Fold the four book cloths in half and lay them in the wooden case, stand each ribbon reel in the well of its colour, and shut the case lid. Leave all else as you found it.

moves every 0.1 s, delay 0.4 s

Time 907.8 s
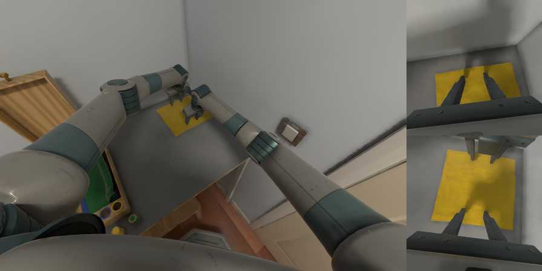C552 R479663405477592531582501557056e548604316 L452663444478592531582500557056e431577348 E510552

hold
hold
L501498496
hold
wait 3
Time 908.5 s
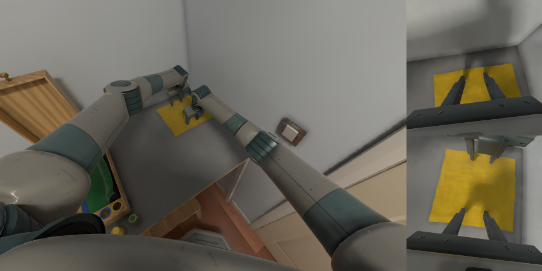C552 R479664406477592532582501557056e547603316 L452664445478592532582500558056e433578348 E510552

hold
R501499498 L499499496
R500500498500500499500 L498499495
L497500495
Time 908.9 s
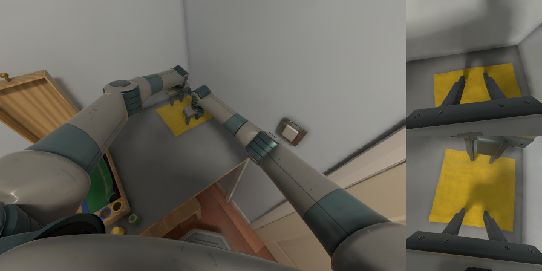C552 R479664406477592532582501557056e547603316 L452664445478592532582500558056e433578348 E510552

R500501498 L499501496
R501501499 L500502497
R501502499 L501503497
R501503499 L501503497
R501503498 L501502497
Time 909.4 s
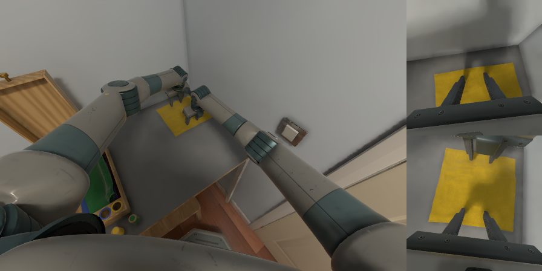C552 R479664406478592532582500557056e546603316 L451664444478592532582500558056e431578348 E510552

R501502498 L500501498
hold
hold
hold
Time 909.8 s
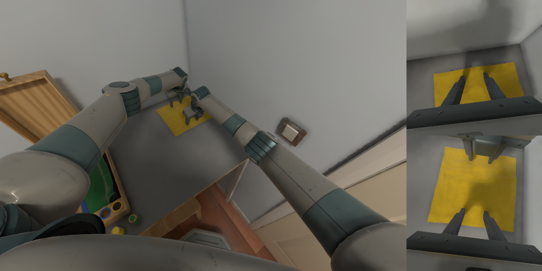C552 R479666406478592531582500557056e546603316 L451666444478592532582500558056e432579348 E510552

R501501498500500500493 L501499498500500500493
hold
R501501498500500500490
hold
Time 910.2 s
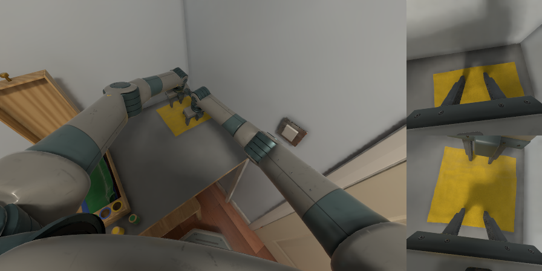C552 R479666406478592532582500557056e546604316 L451666444478592532582500558056e432579348 E510552

R501501498500500500509
hold
hold
hold
